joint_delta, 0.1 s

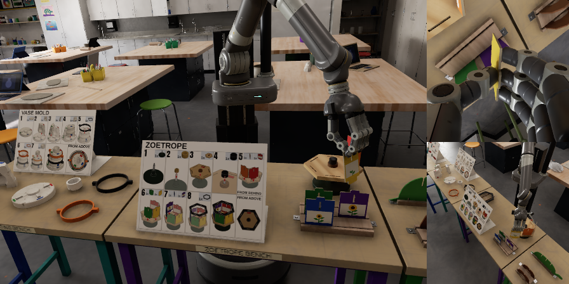R joints -22 33 11 101 -24 31 -5, 624 327 233, 31 16 -94, 70 62 34, 0, tips 0 -11 176, 30 11 178, 0 10 178, -30 10 178. Torso joints 884. Base. Camera 1516 -49 673, -91 -5 -40, -2 100 -7

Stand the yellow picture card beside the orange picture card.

R547483553532452473342500t500515493i500492497m500491496r500492497 B500500500
